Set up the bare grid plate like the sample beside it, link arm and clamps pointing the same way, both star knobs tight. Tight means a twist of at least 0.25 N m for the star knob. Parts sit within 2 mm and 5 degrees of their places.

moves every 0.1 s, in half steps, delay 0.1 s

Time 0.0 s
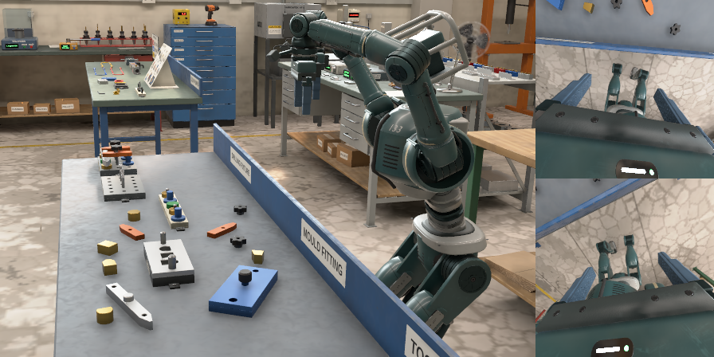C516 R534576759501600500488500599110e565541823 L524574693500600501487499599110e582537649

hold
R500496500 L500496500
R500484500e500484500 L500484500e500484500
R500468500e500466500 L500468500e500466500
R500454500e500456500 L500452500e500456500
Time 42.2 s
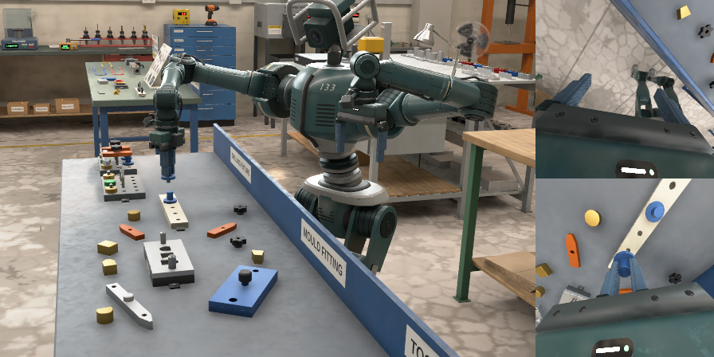C516 R428630728500600500549500587018e431561799 L557594648499600500430499571110e628561658

R444500599e506512595
R444500599e511512587
R442500600
R442500600501500502500
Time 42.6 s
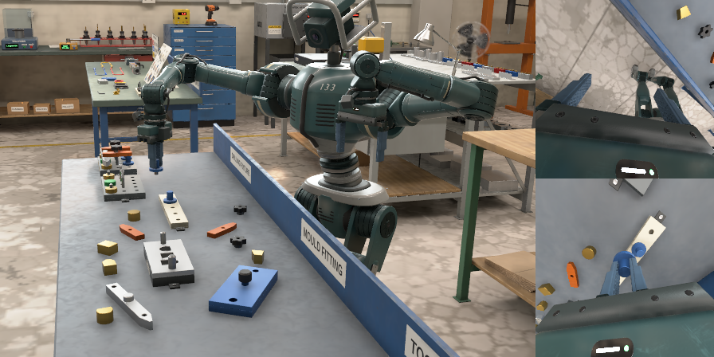C516 R416630749501600500549500587018e432563819 L557594648499600500430499571110e628561658

R444500599
R444500599
R444502599
R444512596
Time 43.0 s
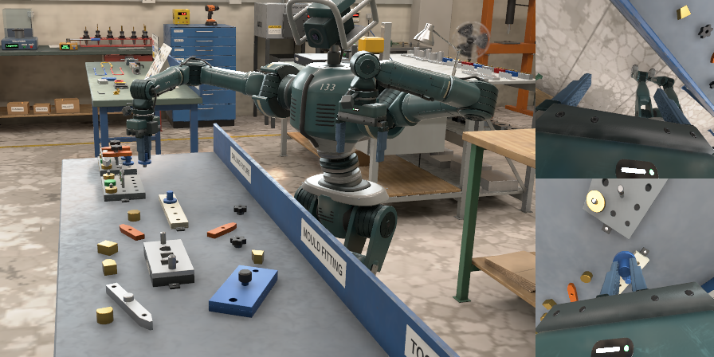C516 R404630770500600500549500587018e437568835 L557594648499600500430499571110e628561658

R447528589
R463558563
R479580536
R490578514
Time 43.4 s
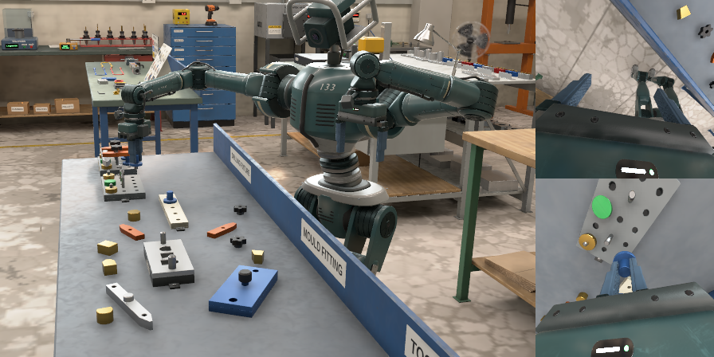C516 R394638786500600500549500587018e441573844 L557594648499600500430499571110e628561658

R498562504500502500500e496500491
R502536499e496500493
Re499502498
hold
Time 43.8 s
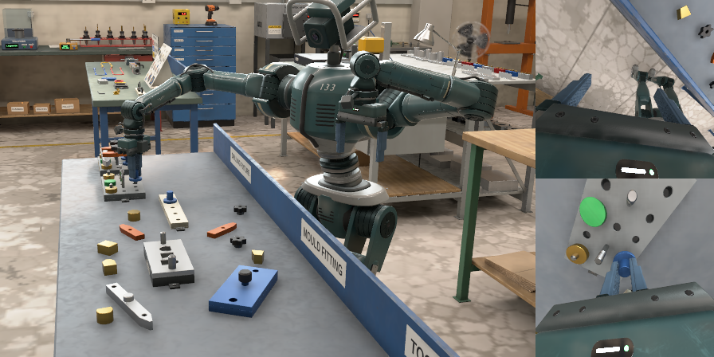C516 R394649787500600500550500587018e440574842 L557594648500600500430499571110e628561658

hold
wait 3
R499502498
R496508498
R497512499
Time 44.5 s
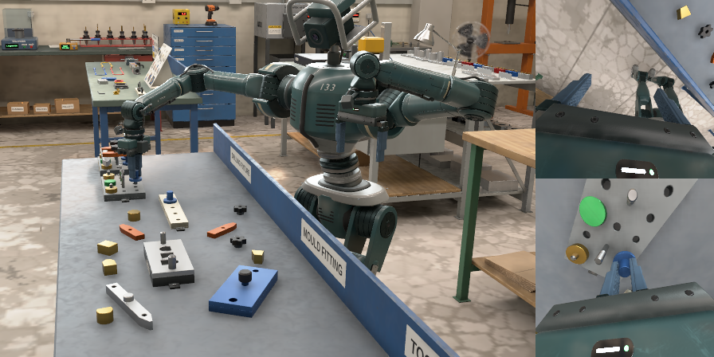C516 R394650787500600500550500587018e440574842 L557594648499600500430499571110e628561658

R500514500
R501516502
R500518500
R499518498
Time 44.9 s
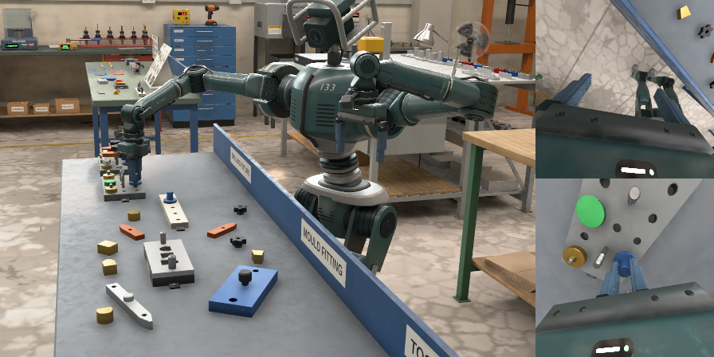C516 R394653787500600500550500587018e439575842 L557594648499600500430499571110e628561658

R499514498
hold
hold
R500502500498500501519
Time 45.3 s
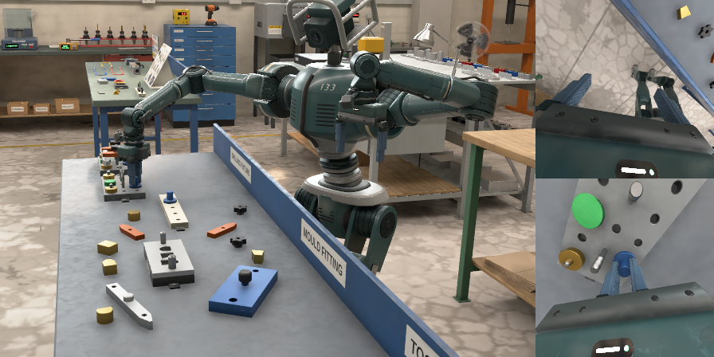C516 R394655787501600500550499587018e439575841 L557594648499600500430499571110e628561658

hold
hold
hold
R500496500
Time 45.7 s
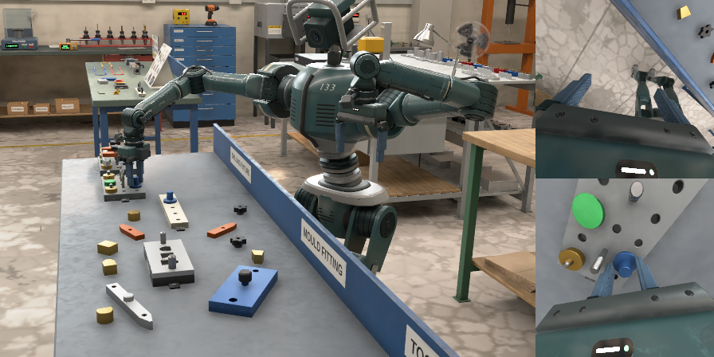C516 R394655787500600500550500587037e439575841 L557594648500600500430499571110e628561658

R500474500
R502448499
R507426493
R518418483
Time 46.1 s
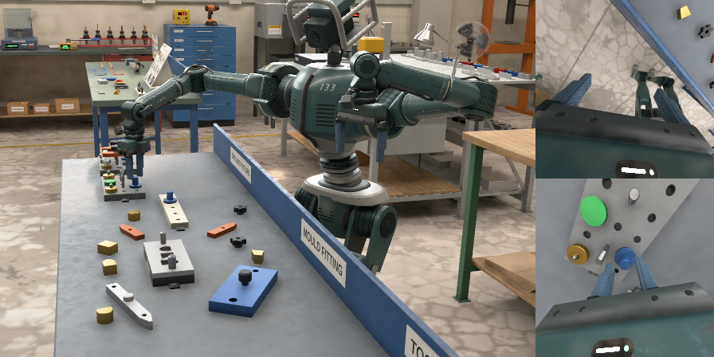C516 R394648787500600500550500587037e440575842 L557594648500600500430499571110e628561658

R538434460
R557460437e492482484
R569482424502498499500e485480471
R572492420e481480462
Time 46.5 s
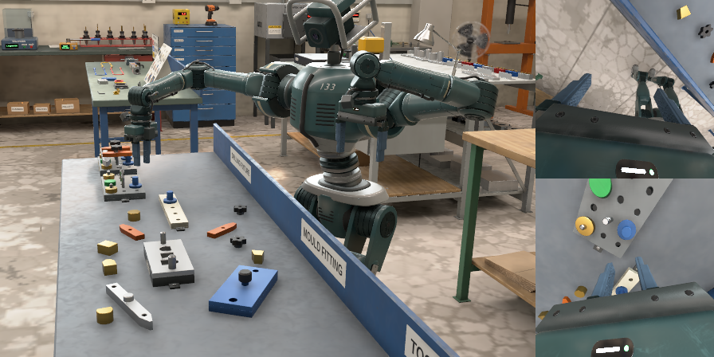C516 R403636777500600500550500587037e440572842 L557594648500600500430500571110e628561658

R573500422e481484457
R573502422e480484453
R570512426e479486444
R562522431
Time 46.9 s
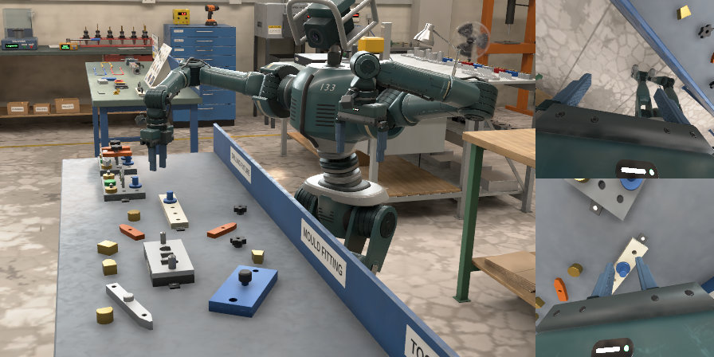C516 R418636760500600500549500587037e436568833 L557594648500600500430500571110e628561658

R544532451
R526538470
R511526488
hold
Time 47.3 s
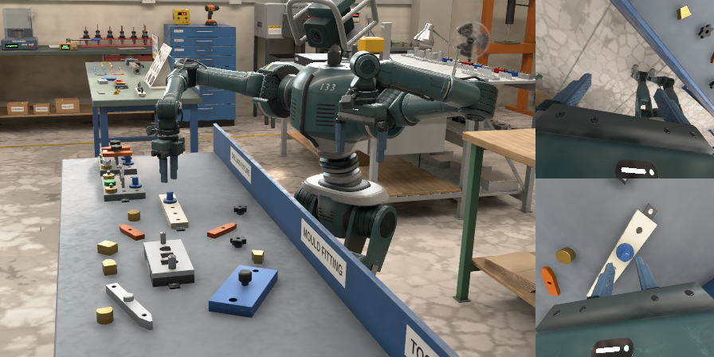C516 R427643751500600500549500587037e433567823 L557594648500600500430499571110e628561658

hold
hold
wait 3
R500516500
R500534500
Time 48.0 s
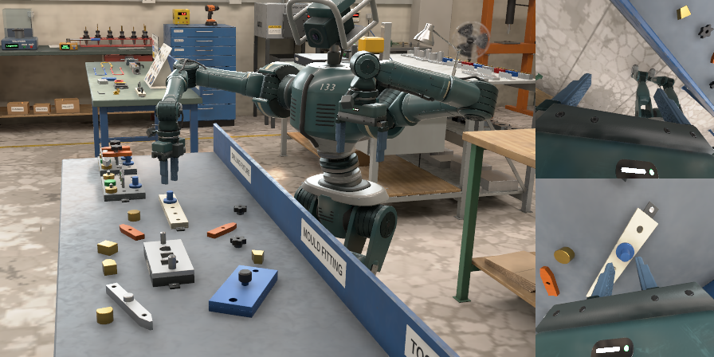C516 R427643751500600500549500587037e432568823 L557594648499600500430499571110e628561658

R500546500
R500548500
R500542500
R500532500
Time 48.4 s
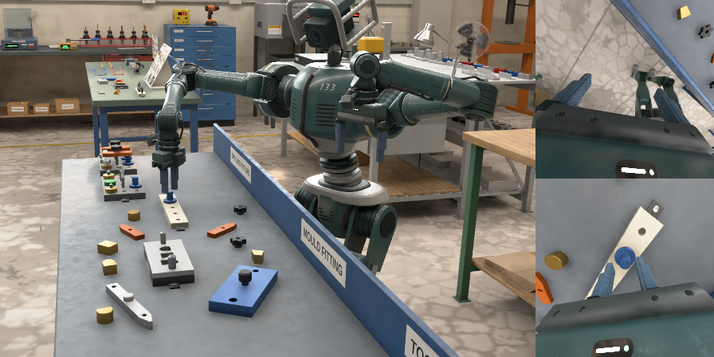C516 R427651751500600500549500587037e432571821 L557594648499600500430499571110e628561658

R500518500
hold
hold
hold
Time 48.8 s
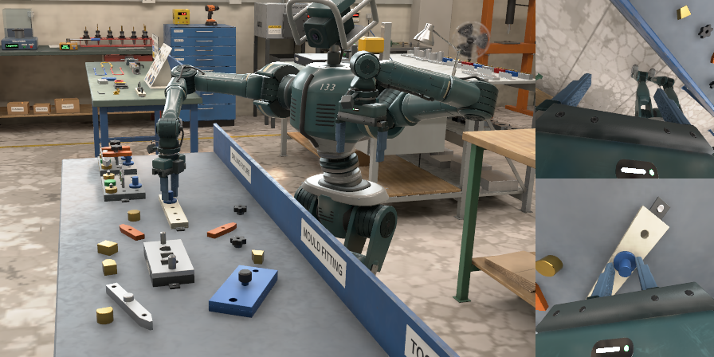C516 R427656751500600500549500587037e431572820 L557594648499600500430499571110e628561658

R500500500500500500472
hold
hold
hold
hold
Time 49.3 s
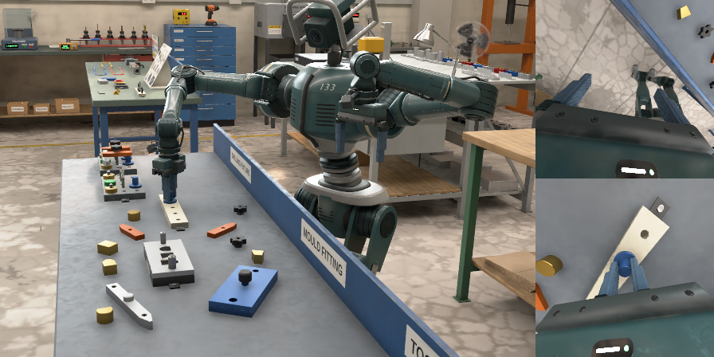C516 R427656751500600500549500587019e431572820 L557594648499600500430499571110e628561658

hold
R500492500
R500478500
R500462500
